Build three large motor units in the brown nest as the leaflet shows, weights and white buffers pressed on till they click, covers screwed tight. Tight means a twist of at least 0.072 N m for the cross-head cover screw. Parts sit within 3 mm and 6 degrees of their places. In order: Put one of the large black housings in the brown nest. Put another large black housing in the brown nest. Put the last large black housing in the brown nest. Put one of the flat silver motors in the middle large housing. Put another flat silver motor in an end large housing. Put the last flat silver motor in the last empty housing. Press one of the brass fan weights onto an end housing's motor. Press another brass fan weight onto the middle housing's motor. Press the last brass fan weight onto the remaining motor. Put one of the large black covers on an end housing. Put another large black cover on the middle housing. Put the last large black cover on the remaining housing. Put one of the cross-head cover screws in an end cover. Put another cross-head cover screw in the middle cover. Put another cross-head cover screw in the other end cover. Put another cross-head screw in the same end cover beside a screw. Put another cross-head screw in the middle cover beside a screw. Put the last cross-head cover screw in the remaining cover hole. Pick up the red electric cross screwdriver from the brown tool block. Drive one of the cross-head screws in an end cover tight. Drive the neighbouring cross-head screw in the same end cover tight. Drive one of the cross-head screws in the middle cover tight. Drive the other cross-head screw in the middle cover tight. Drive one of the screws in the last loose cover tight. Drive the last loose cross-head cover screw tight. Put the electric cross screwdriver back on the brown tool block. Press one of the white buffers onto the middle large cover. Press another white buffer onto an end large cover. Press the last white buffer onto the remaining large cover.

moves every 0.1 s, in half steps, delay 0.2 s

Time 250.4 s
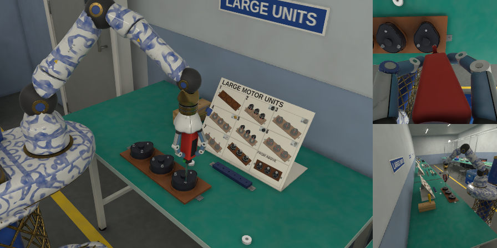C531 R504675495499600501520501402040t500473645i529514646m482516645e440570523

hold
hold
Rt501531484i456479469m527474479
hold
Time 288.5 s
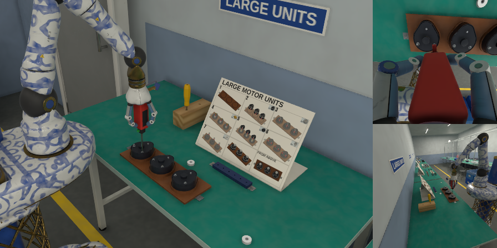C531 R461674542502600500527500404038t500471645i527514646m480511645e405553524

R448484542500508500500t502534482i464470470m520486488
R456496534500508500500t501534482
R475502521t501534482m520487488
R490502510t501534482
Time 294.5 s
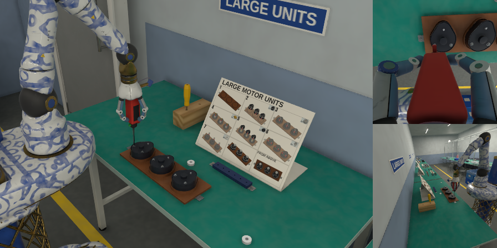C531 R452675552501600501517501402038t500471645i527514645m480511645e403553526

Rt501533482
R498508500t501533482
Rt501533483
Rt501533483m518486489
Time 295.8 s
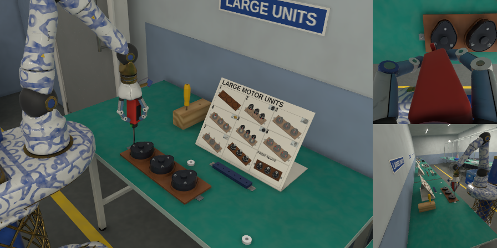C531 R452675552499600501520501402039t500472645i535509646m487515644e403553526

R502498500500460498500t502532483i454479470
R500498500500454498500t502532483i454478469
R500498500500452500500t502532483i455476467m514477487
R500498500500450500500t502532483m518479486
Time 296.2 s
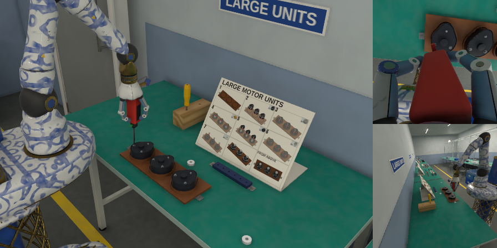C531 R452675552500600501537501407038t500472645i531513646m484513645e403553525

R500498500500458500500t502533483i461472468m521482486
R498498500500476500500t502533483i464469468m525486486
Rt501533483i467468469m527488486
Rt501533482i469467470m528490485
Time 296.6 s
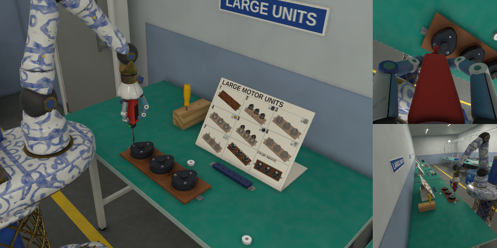C531 R452675552500600501567501426038t500472645i520518644m474506646e403553525

Rt501534482i470467471
Rt501534482i471466472m529491486
hold
R500498500500496500500t501534482i472466472m529491485
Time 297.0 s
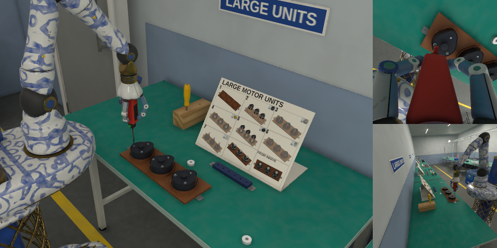C531 R452675552500600501570501428038t500471645i519518644m474506646e403553525

R500498500500490500500
R500498500500490500500t501534482i472465472m529492486
R500496500
R502484500500496500500
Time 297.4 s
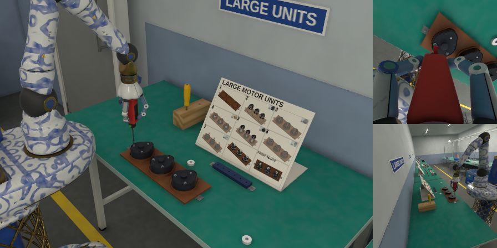C531 R452675552500600501572500431038t500471645i521518645m476508646e404553525

R504466504498494498500
R525456521498484498500
R556454543500472500500
R575460556500464502500
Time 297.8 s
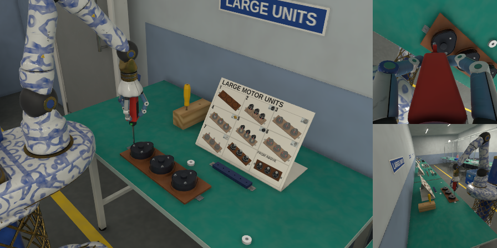C531 R452672553500600500575500434038t500471645i525515645m479510646e402552523

R579464560500462500500
R564474547500470498500
R545488532502478498500
R523496517502486500500
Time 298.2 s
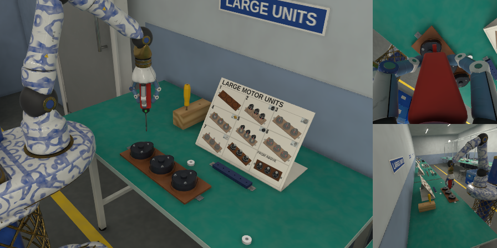C531 R467663563500600499589500454038t500471645i526515645m480511646e408555529

R508498506
hold
Rt501533482i466468471m523489487
hold
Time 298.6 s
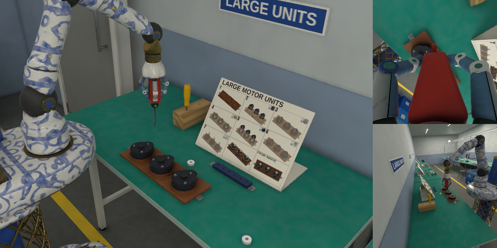C531 R473662568500600500593500464038t500471645i527515646m480511646e412557533

hold
B501500500
B506502500
B514505500
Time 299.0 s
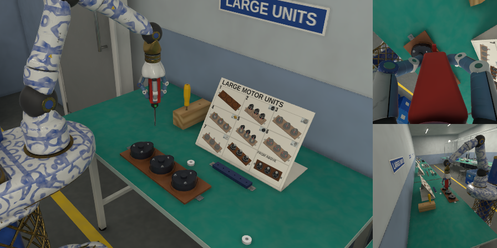C531 R473662568500600500593500464038t500471645i527514646m481511646e412557533

B522508500
B529511500
B534512499
B539514499
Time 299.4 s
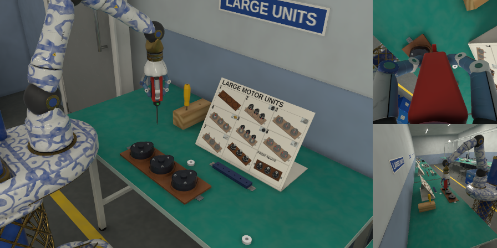C531 R475662571500600500593500464038t500471645i527514646m481511645e414557538

Rt501533483i465469471m521489488 B541515500
Rt501533483 B541515500
R500498500t501533482 B538513500
Rt501533482 B535512499
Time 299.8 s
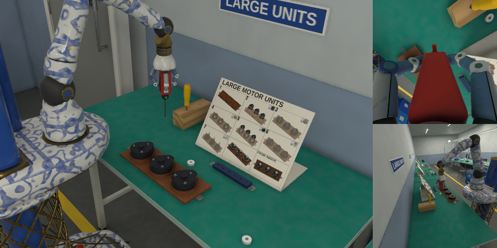C531 R483662588500600500593500464038t500471645i527514646m481511645e422557554

Rt501533482 B529510499
Rt501533482 B522508500
Rt501533482 B513505500
Rt501533482
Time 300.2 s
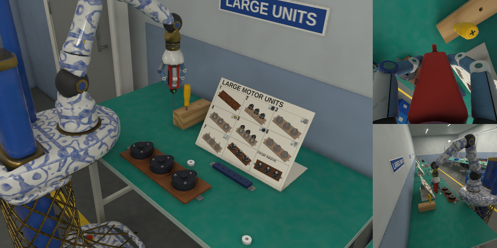C531 R491662602500600500593500464038t500471645i527514646m481511646e430557567

Rt501533482
Rt501533482
Rt501533482m520488488
Rt501533482
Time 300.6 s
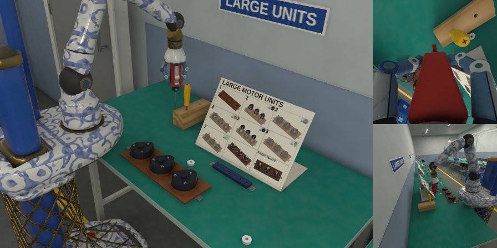C531 R492662605500600500593500464038t500471645i527514646m481511646e431557571

Rt501533482
Rt501533482
Rt501533482
Rt501533482
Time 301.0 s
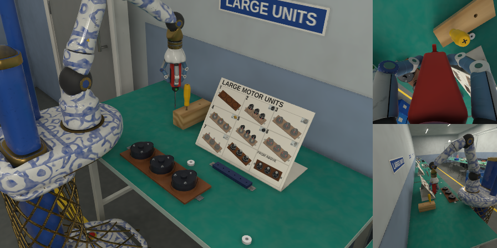C531 R492662605500600500593500464038t500471645i527514646m481511645e431557571

Rt501533482
R502494498500498500500t501533482
R512484497500494500500t501533482
R530476493500488500500t501533482
R559480489500480500500t501533482
R587490486500474500500t501533482m521489488
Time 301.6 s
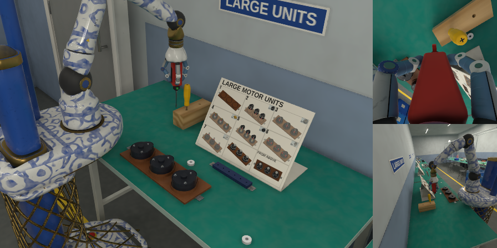C531 R493660605501600500594499466038t500471645i527514646m481511645e431557570

R606500495500468500500t501533482
R605504515500466500500t501533482
R579506556502464498500t501533482
R550506589502466498500t501533482
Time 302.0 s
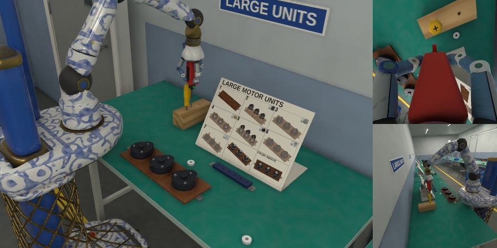C531 R513658603500600499599500487038t500471645i527514646m481511645e442563573

R523506601500470498500t501533482
R510506593500476498500t501533482
R503508568502482498500t501533482
R502508542502488498500t501533482
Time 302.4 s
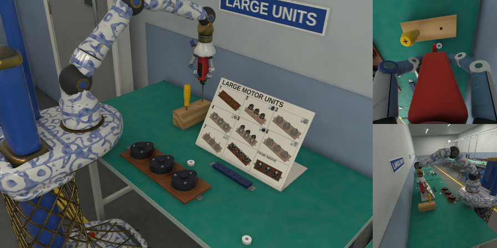C531 R523660621500600499599500511038t500471645i527514646m481511645e454575582

Rt501533482
R498498506t501533482
Rt501533482
Rt501533482
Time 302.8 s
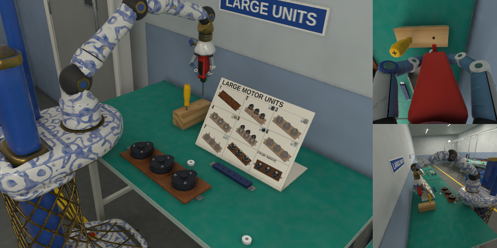C531 R524662628500600499598500518038t500471645i527514646m481511645e456581587

R498502502t501533482
R492512506t501533482
R486522509t501533482
R486524509502498500500t501533482
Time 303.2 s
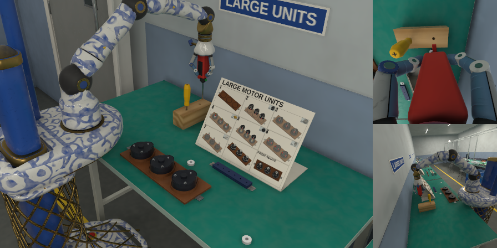C531 R524662629501600500598499518038t500471645i527514646m481511645e456580587

R490524506t501533482
R496522502t501533482
R498524500t501533482i464469471
R500532498t501533482
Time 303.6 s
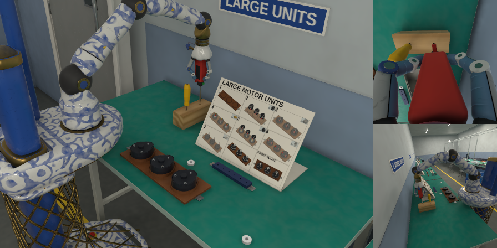C531 R521668631501600501598499519038t500471645i527514646m481511645e455581588

R500540496t501533482
R500546496t501533482
R500546498t501533482
R500542498t501533482
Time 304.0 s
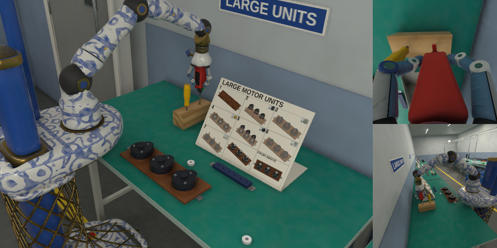C531 R521676630500600501598500519038t500471645i527514646m481511645e457583589

R500530498t501533482
R500514498t501533483
R500502500t501533482
Rt501533482
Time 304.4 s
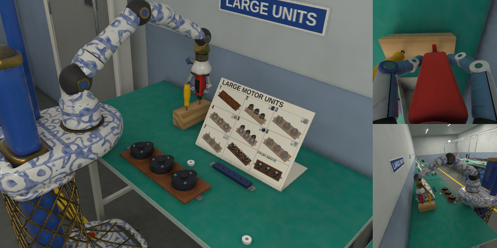C531 R521685630500600501598500519038t500471645i527514646m481511645e459586590

Rt501533482m520488488
R500498500t501523490i472479483m514492493
Rt500506499i493494498m503498499
Rt500499500i501500500m500501500
Rt500499500m500501500
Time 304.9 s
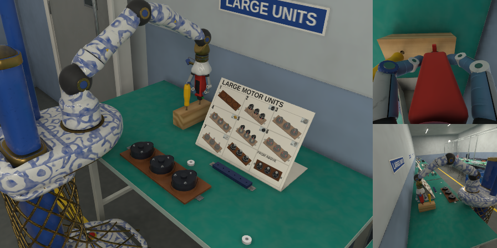C531 R521685630500600501598499519038t500471645i527514646m480511646e459587591

Rt500499499i501500499m499501499
Rt500498500i501500500m498501500
Rt500493500i505503500m492505500
Rt500490500i508504500m488507500
Rt500493500i505504500m490506500
Rt500498500i501501500
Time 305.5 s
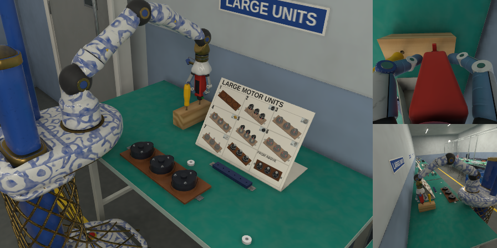C531 R521685630501600501598499519048t500466646i531517646m477513646e459587591

R500494500m497502501
R500476500t500501501
R500454500
R498430498
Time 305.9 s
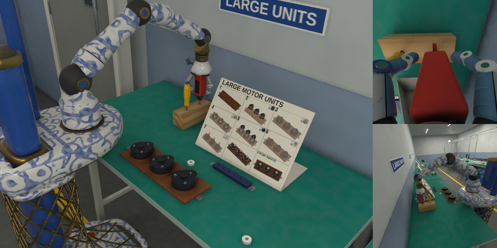C531 R521684630501600501598499519063t500460646i535520646m467519646e459587590

R500412500498500500500
R500406500
R500410500498510502500t500504500i497499501m504498500
R502426498500536502500t500510500i492496501m508495500
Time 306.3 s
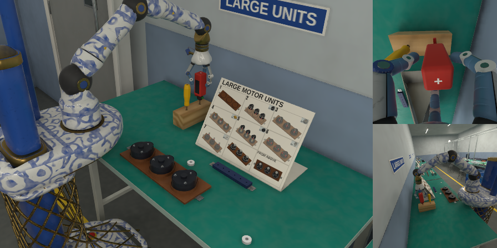C531 R521670630501600501598499519063t500460647i535519646m466520647e456581588

R506444496500560500500t500503499i497499499m503498499
R512458495498574500500t500513496i484491495m515491495
R521472489498580502500t500504500i497498500m503498500
R533486484500580502500i498499501m502499501
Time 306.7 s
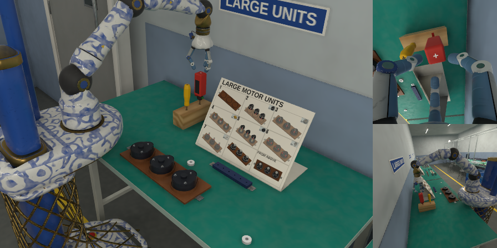C531 R521655630501600500600499501052t500467647i530518647m471517647e453578587

R543494478500580500500t500506499i492495498m508495498
R545498476500582498500t500499501i501501501m499501501
R545502476500580498500t500498501i502501501m498501501
R545504474500580500500
